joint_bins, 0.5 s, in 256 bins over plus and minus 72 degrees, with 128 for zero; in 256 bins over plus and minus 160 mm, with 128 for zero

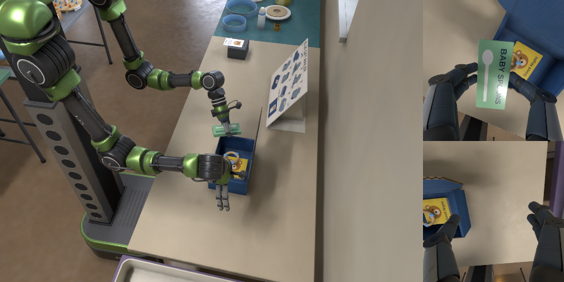R joints 10 16 92 41 -99 89, 604 -239 191, 20 -3 -98, -6 -100 2, 120, tips 0 -69 146, 12 68 147, -12 68 147. L joints -12 6 102 27 -77 117, 554 93 164, 20 10 -97, 33 -94 -3, 49, tips 0 33 145, 12 -33 146, -12 -33 147. Torso joints 707. Base. Camera 672 -911 1243, -12 64 -75, 99 17 -1

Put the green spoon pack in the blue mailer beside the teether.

128 128 128 128 128 128 241 128 128 128 128 128 128 128 128 128 111 148 91 135 136 102 70 128 128 128 128 128 128 128 128 128 128 128 128 128
